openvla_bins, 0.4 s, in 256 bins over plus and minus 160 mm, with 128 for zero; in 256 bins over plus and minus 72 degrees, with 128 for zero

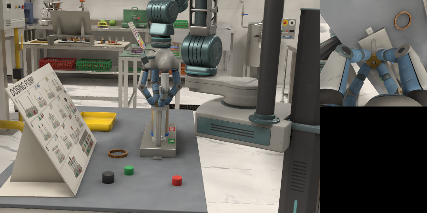R -2 -20 1285, -3 97 24, -28 -24 93, 23, tips 0 -21 157, 21 0 156, 0 22 157, -22 0 156. Base. Camera 463, 3 -97 -24

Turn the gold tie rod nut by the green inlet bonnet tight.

128 128 128 128 129 128 40 128 116 133 144 128 135 128 146 136 111 128 136 128 128 128
